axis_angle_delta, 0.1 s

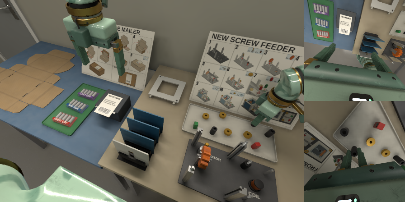R 577 -221 900, 1 0 -100, -87 49 -1, 19. L 394 293 1134, 0 0 -100, 0 -100 0, 110. Base. Camera 133 31 1383, 59 26 -76, 39 -92 0

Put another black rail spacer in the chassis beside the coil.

right position: -3.2 -0.6 2.6; rotation: 0.25 0.97 0.05 0.2; gripper: 0.0
left position: -0.1 0.0 0.0; rotation: 0.33 -0.92 -0.19 0.1
